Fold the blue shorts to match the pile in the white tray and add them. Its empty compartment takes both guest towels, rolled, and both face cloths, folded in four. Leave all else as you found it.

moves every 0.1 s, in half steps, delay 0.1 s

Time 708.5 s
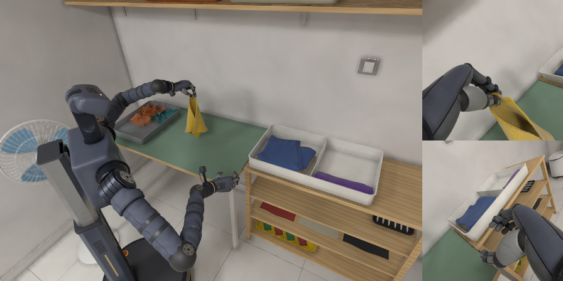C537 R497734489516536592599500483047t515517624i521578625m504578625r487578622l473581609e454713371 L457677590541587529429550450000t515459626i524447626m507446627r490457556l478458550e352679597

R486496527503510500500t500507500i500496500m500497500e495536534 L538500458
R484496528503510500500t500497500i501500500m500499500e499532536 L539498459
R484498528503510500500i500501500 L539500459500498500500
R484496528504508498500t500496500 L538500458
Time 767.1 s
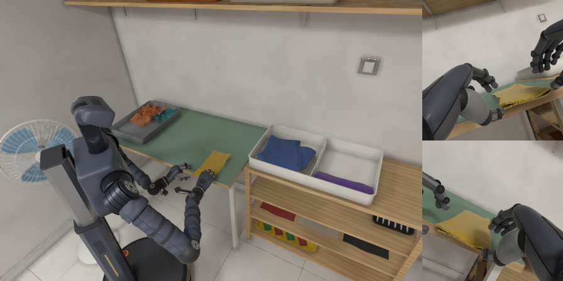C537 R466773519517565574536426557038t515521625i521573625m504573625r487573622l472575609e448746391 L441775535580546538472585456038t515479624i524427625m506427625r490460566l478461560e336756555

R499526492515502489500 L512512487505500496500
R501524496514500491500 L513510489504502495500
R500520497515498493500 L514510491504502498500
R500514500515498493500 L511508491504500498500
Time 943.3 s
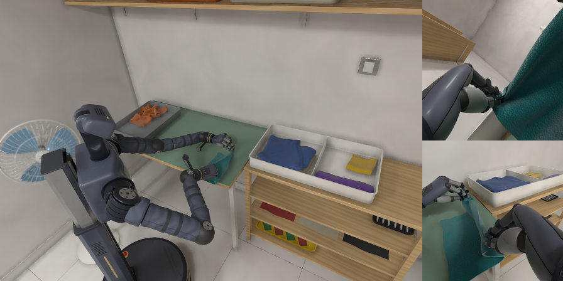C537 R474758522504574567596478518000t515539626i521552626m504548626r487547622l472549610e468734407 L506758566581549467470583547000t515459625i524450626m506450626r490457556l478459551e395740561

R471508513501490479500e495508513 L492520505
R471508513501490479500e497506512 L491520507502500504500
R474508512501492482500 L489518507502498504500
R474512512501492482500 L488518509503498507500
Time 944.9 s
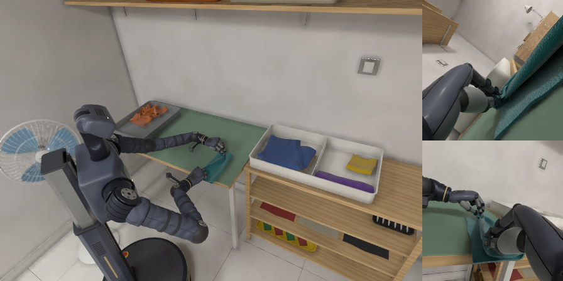C537 R458772532525564572568435534000t515539626i520553626m504548627r487547622l472549610e461745415 L492773575570568478450568553000t515459625i524450626m506450626r490457556l478459551e379744569

L495504504
hold
R496500500500498500500
hold
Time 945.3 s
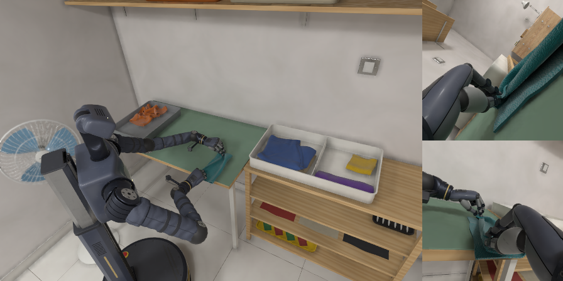C537 R457773532526563573566433535000t515539626i520553626m504548627r487547622l472549610e460746415 L491775576568571480448566554000t515459625i524450626m506450626r490457556l478459551e377744570

hold
R497502498t501513495i500494498m500499498r500505500l499504500 Lt501488496i498505498m500503497r500501502l500500501
Rt500500498i501503499m500509499r499514501l499511500 Lt501501498i500494500m501493498r500503504l501502503
R496504500t500491499i500510500m500511499r500515500l499518501 L502502501t500511499i500487500m500487499r500501506l501502507
R496504500t499488499i500512499m500513499r501510500l500513500 Lt500513499i500488499m500487500r500501504
R497506498t499488500i500510498m500511500r501507499l501506499 Lt499513500i499488499
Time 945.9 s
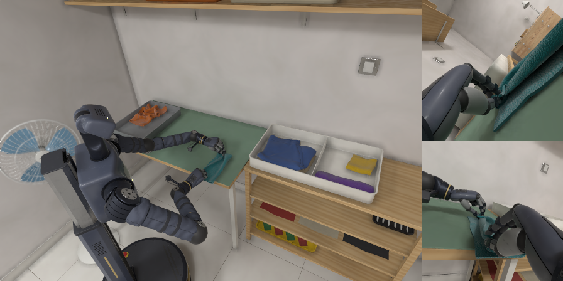C537 R457774532525563573565433535004t516538624i521558627m504555625r487558622l471559610e460746415 L491775576568571480447566554002t516461624i524444626m506443624r490459560l479460555e377744569

Rt500495500i500504499m500506500l501502499 Lt500506500i499495499m500497500r500500502l500500502
R500504500t500499500i500499499 L499502497t500504500i500499500r500500502
Rt500501500i500498500 L501502498r500500502
Lr500500502
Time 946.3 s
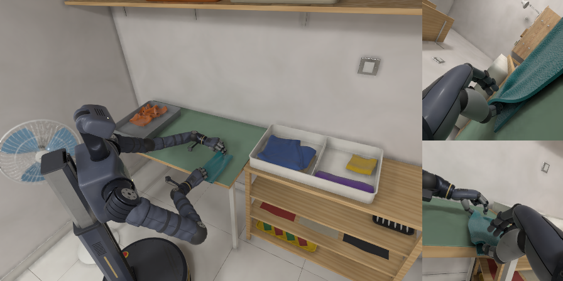C537 R456775532525563573565433535023t515528624i521566625m504565625r488565621l472567609e460747415 L491775576568571480447566554022t515471624i524434625m506435625r490459564l478461559e378744569

Lt501502501
Lr500501501
Lr500501501
hold
hold
Lt501501500
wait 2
R495500497 L493500503t501501501
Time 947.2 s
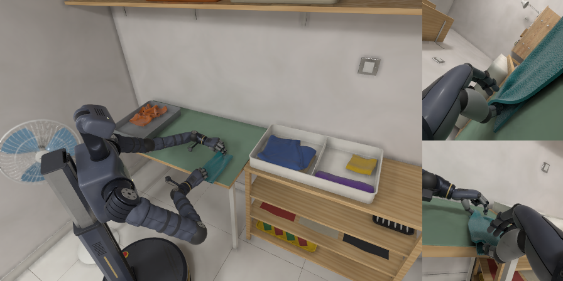C537 R456775532525563573565433535022t515528624i521565625m504565625r488565621l472567609e460747415 L491775576568571480447565554021t515472624i524435625m506435625r490460566l478461559e378744569

R490500494 L489500507
R487500490 L481498512498498499500
R486498489 L477496514
R484498488 L475496515
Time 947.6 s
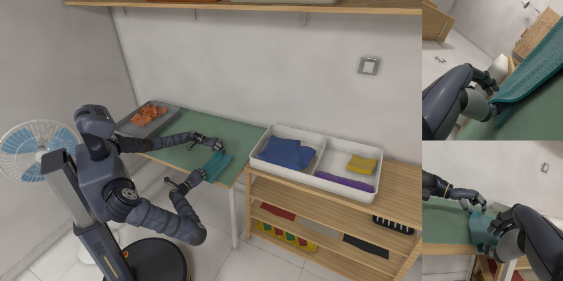C537 R454775530525563573565433535022t515528624i521565625m504565625r488565621l472567609e459747414 L488775578568571480447566553022t515472625i524435625m506435625r490460566l478461559e375745570

R484498488e500500496 L475496515t501500500
R484498488 L476494513501500503500t500499499
R487498487 L476492513502500504500
R487498487 L476492513502500504500
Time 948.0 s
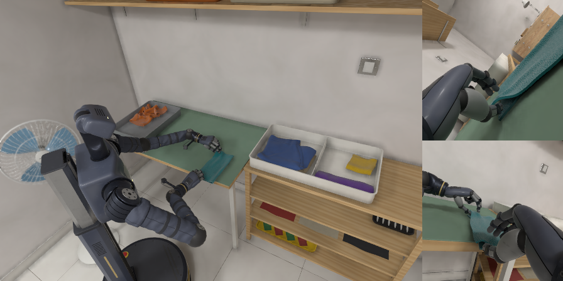C537 R451774528525563573565433535022t515528624i521565625m504565625r488565621l472567609e459748413 L483774581567571481446565554021t516471624i524435625m506435625r490460566l478461559e370745572

R487494487 L476490513502498504500t499500500
R487494487 L477490512502498504500
R489494487501498498500 L477490512501498505500
R492494486500496496500 L478488510503498507500e474482520
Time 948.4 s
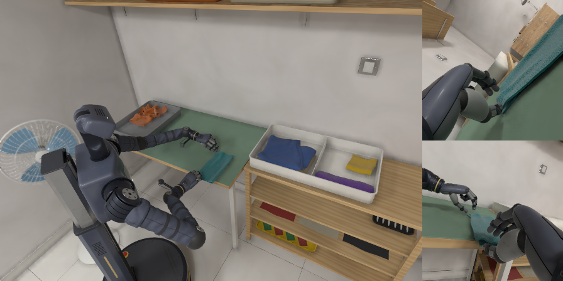C537 R448773525525563573565433535022t515528624i521565625m504565625r488565621l472567609e458749411 L478772584565574483444562554021t515471624i524435625m506435625r490460566l479461559e365744575

R492494486501494494500 L477484507504498509500
R495492485502494492500 L478482505504498509500
R496492484502494492500 L478482505504498509500
R499490483502494492500 L477480503504498509500
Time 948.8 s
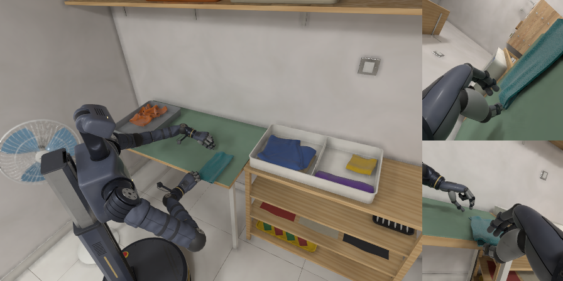C537 R447772521525561575560429537022t515528624i521565625m504565625r488565621l472567609e459747407 L472768586560579486438556555021t515471624i524435625m506435625r490460566l478461559e357739580

R500490484501494494500e512486484 L478480501504498509500
R501492487501496494500 L483484501503498507500
R501496491500496496500 L490488501
L496494500501500503500
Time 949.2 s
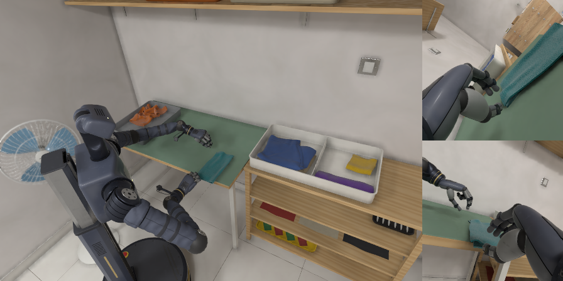C537 R447770519526559576555426539022t515528624i521565625m504565625r488565621l472567609e461745404 L468765587556582489435552555021t515471624i524435625m506435625r490460566l479461559e353736583

hold
hold
hold
R502498497t500492500i500508500m500508500r500508500l500509500 L498492496499496506500t500508500i500492500m500492500
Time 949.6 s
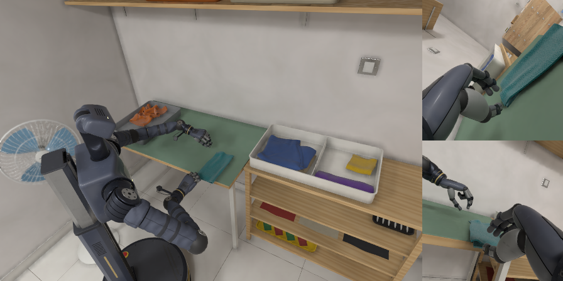C537 R447770519525559577555426539022t515528624i521565625m504565625r488565621l472567609e461745403 L468765587555583489434551555021t515471624i524435625m506435625r490460566l478461559e353735583

R506498494499498497500 L496484491497490512500
R511500490500498496500 L495476485497482517500
R512502488500498496500 L494474480495478520500
R512500488500496496500 L490474478494478525500
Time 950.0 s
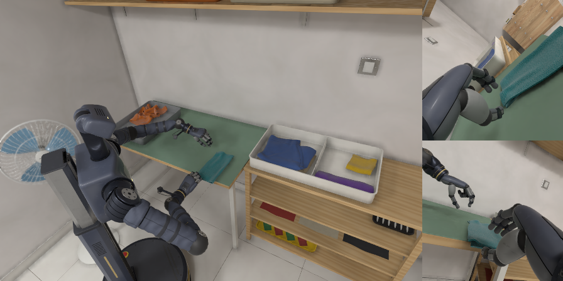C537 R448770517525559577552425540037t515521624i521573625m504573625r488573621l472575609e461743401 L467761584546588493423544546037t515479624i524427625m506427625r490460566l479461559e349728587

R512500488500496496500 L491476476494478525500
R511502490502496497500 L492480474493478524500
R512502491502496497500 L492482474493478524500
R513500489500498496500 L490486473493476524500
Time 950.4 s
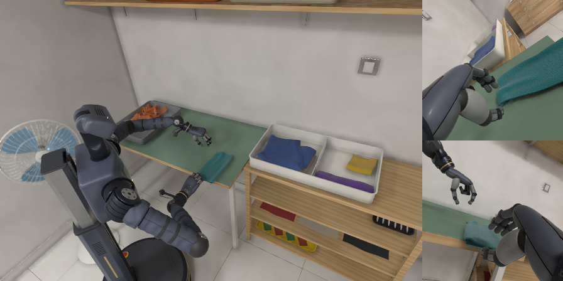C537 R451770515525557578549423541038t515521624i521573625m504573625r488573621l472576609e462741397 L464757579530595495410530530037t515479624i524427625m506427625r490460566l479461559e349720591

R511500490500498496500e508486491 L490492473494476522500
R511502490500496496500 L490498470493472512500
R512502491 L486500468489470503500
R511502493501498498500 L484502465488468497500
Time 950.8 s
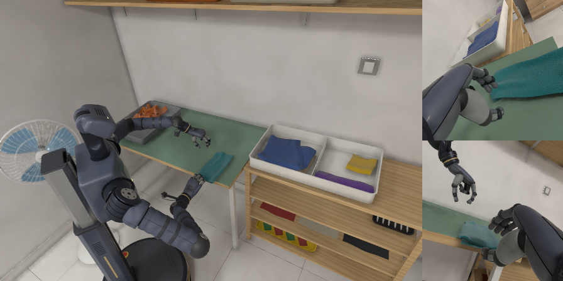C537 R454770513525556579546421542038t515521624i521573625m504573625r488573621l472576609e464739395 L461756572522597495403522510037t515479624i524427625m506427625r490460566l479461559e349719591

R510502495502498497500 L485502463489468496500e485506498
R511504493500498496500 L484504460490468497500
R514504492499498497500 L485504458490468497500
R511504493499498497500 L486504457489468496500
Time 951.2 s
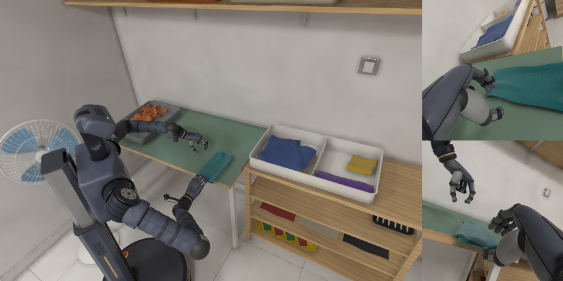C537 R456771511525555579543420542038t515521624i521573625m504573625r488573621l472576609e464738393 L458757564526596493404525485037t515479624i524427625m506427625r490460566l479461559e346722590

R510504495500498496500 L486504457488468497500
R511504493502496497500 L485504456489468498500
R513504494 L485506456490468497500
R513506494499498497500 L486508454490468497500
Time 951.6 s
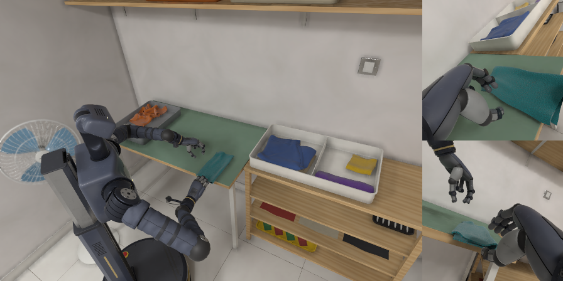C537 R459772510525554580541419542038t515521624i521573625m504573625r488573621l472576609e464737391 L455757555531595492412525460037t515479624i524427625m506427625r490460566l479461559e347729587

R512506496500498496500 L487508452491470495500
R511506497500496496500 L484512449499474486500
R513506498500496496500 L483518443506478478500
R517508499500496496500 L483524436510482476500e502566450
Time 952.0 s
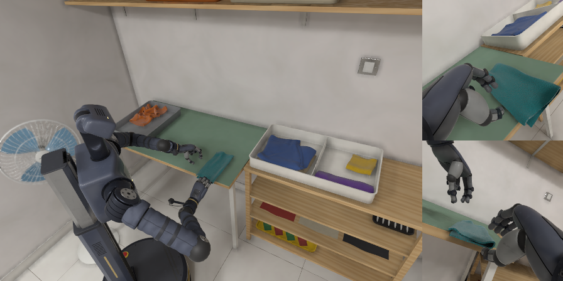C537 R461773509524554581537418543038t515521624i521573625m504573625r488573621l472576609e464736391 L452759545539592496423531444037t515479624i524427625m506427625r490460566l479461559e350738582

R516508500500496496500 L482530433511482474500e502568443
R518510501501496494500 L484534437511482474500e497568435
R517510503 L487534443511482474500e495562431
R515508507500498496500 L492532458512482472500
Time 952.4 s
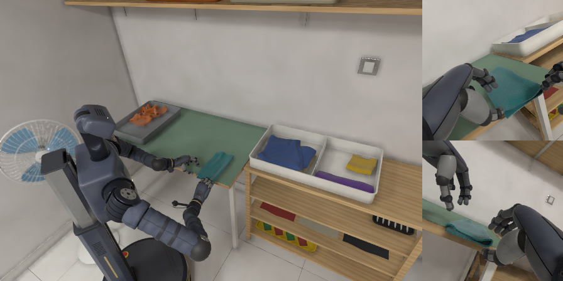C537 R465775509524552582533416543038t515521624i521573625m504573625r488573621l472576609e465735391 L449766532556582509439548438037t515479624i524427625m506427625r490460566l479461559e349752569

R514508508500496496500 L496532472514484473500
R511508509 L500530484517490475500
R511508509501498498500 L503528490523496477500
R510506511 L503526495525500478500
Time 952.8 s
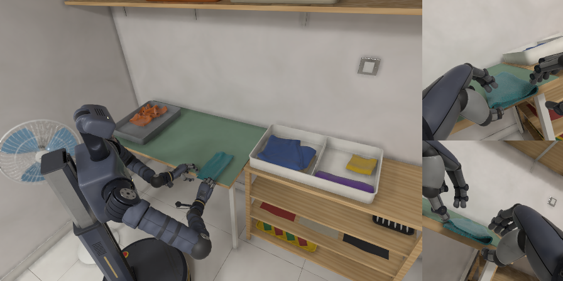C537 R468777511524551583530415544038t515521624i521573625m504573625r488573621l472576609e466735393 L449772527571566525457568441037t515479624i524427625m506427625r490460566l479461559e347762557

R510506511499500497500 L502528497525500478500
R510506511499500497500 L504528498525498478500e509506489
R510506511501498498500 L504526498525498478500
R508506510501498498500 L504518500519498484500
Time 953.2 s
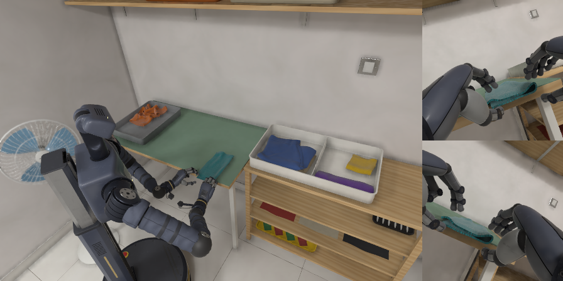C537 R470778513524551583528415544038t515521624i521573625m504573625r488573621l472576609e466736395 L450777527579550536469583453037t515479624i524427625m506427625r490460566l479461559e347763555

R506504506 L502514501513500489500
hold
hold
L502500501500500500500
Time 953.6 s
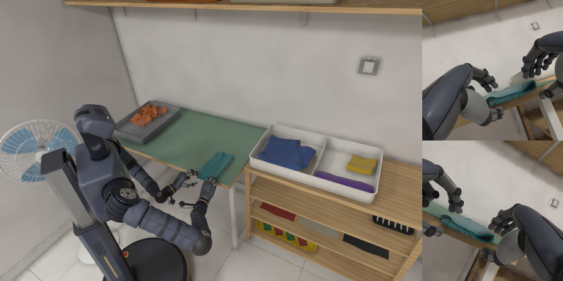C537 R471779515524550583527414544038t515521624i521573625m504573625r488573621l472576609e466736396 L450779527582541539475588460037t515479624i524427625m506427625r490460566l479461559e349764553

L501500503
hold
R501502505 L501500505
R504502512 L505502510
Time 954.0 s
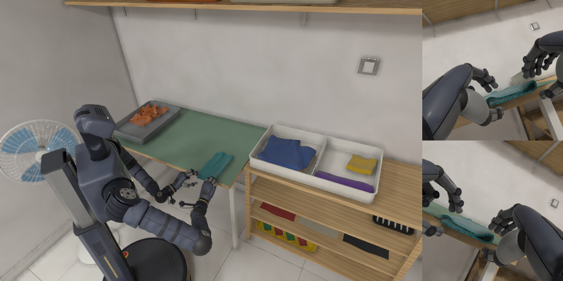C537 R471779515524550583527414544038t515521624i521573625m504573625r488573621l472576609e466736396 L451779527582541539475588460037t515479624i524427625m506427625r490460566l479461559e349764554

R509502517 L510502515
R511502521e505498522 L512502519
R511504521 L513502522
R510502522 L513500522
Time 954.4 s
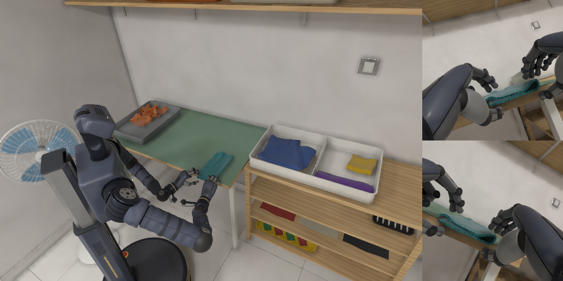C537 R473779519524550583527414544038t515521624i521573625m504573625r488573621l472576609e466736400 L453779531582541539475588460037t515479624i524427625m506427625r490460566l479461559e349763555

R513500522 L513500522
R512498519 L513498522
R510500515 L509498517
R507500511 L505500510
